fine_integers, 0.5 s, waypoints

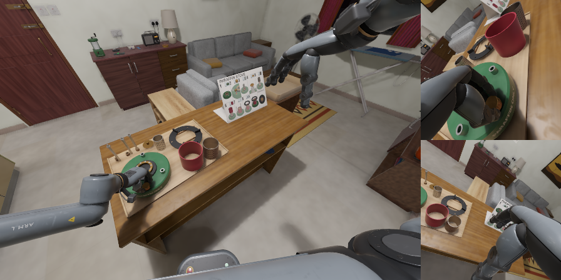R 439 -244 486, 0 0 -100, 97 25 0, 96, tips 17 -13 122, 29 106 123, 6 107 125, -18 107 121. L 433 235 84, 0 0 -100, -94 34 0, 21, tips 16 -27 123, 25 -65 125, 6 -64 124, -13 -41 58. Camera 129 -9 660, 68 -8 -73, -12 -99 0
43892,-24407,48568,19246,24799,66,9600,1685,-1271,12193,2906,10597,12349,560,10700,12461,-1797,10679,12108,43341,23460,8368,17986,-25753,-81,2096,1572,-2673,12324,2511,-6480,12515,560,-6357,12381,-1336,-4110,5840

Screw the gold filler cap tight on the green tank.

43898,-24423,48562,19251,24796,63,9600,1682,-1267,12195,2905,10593,12350,560,10697,12462,-1797,10676,12109,43300,23438,8396,11133,-29333,23,606,1917,-5127,11542,2412,-4935,12002,560,-5443,11999,-1342,-4253,5629
